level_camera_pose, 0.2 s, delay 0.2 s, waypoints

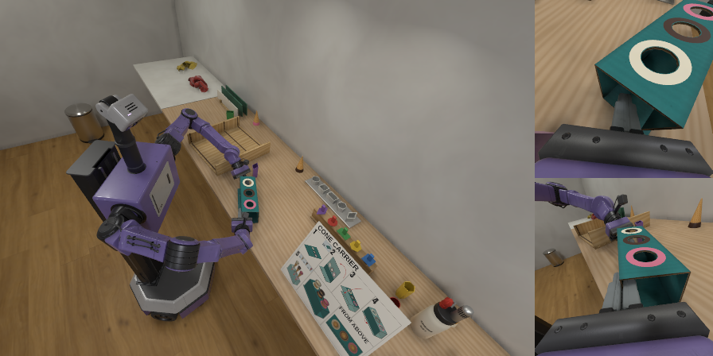R -56 994 740, -8 25 97, 100 0 8, 6. L -35 1043 949, 48 66 -58, -78 1 -63, 0. Base. Camera 1065, 5 71 70, 100 -7 0
R486749435492525597600500508006 L491761487548566442422501437000 B500500500

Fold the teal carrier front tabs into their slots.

R486752435494525597600496507000 L491762487547567442422500437000
